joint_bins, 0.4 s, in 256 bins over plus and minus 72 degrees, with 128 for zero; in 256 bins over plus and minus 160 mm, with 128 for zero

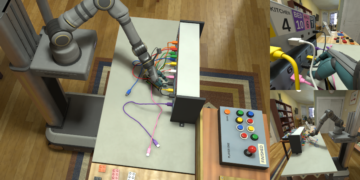R joints -29 52 -23 109 78 -34 42, 560 -57 88, 75 -2 -66, -2 -100 1, 12, tips 13 22 105, 13 57 106, 5 36 63. Torso joints 583. Base. Camera 490 -824 1262, -6 51 -86, 99 12 0

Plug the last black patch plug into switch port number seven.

128 127 128 129 127 128 128 19 128 132 128 128 124 128 129 128 126 128 128 128 128
